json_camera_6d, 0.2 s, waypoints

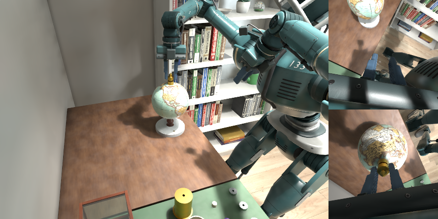R 26 -135 874, -1 90 44, 100 3 -4, 25. L 256 -104 719, -25 53 81, 83 -31 46, 26. Base. Camera 616, -1 -85 -53
{"right": {"position": [0.026, -0.135, 0.874], "rotation": [0.045, -0.439, 0.897, 0.999, 0.028, -0.036], "gripper": 0.025}, "left": {"position": [0.256, -0.104, 0.719], "rotation": [-0.497, -0.789, 0.361, 0.829, -0.310, 0.465], "gripper": 0.026}, "base": [0.000, 0.000, 0.000]}

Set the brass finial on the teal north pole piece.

{"right": {"position": [0.026, -0.136, 0.874], "rotation": [0.044, -0.439, 0.898, 0.999, 0.035, -0.032], "gripper": 0.040}, "left": {"position": [0.257, -0.104, 0.719], "rotation": [-0.497, -0.789, 0.361, 0.829, -0.309, 0.465], "gripper": 0.026}, "base": [0.000, 0.000, 0.000]}
